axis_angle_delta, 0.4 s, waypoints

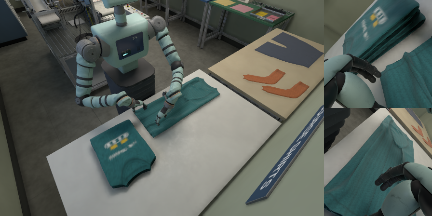R 309 -129 77, -1 -2 -100, 17 98 -2, 59, tips 13 4 105, 18 75 105, 3 75 105. L 470 -65 83, -2 1 -100, -17 99 2, 59, tips 13 -3 104, 18 -75 106, 3 -75 105. Base. Camera 917 -426 928, -48 39 -78, 63 78 0

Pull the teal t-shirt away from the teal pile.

right position: 0.1 1.1 -1.1; rotation: 0.08 -0.07 0.99 9.8; gripper: 6.1; thumb: 0.0 -0.2 0.0; index: 0.0 0.1 0.0; middle: 0.0 0.1 0.0
left position: 0.4 -5.1 -1.7; rotation: -0.10 -0.09 -0.99 9.7; gripper: 6.1; thumb: 0.0 0.1 0.0; index: 0.0 -0.1 0.0; middle: 0.0 -0.1 0.0
base: 0.0 0.0 0.0
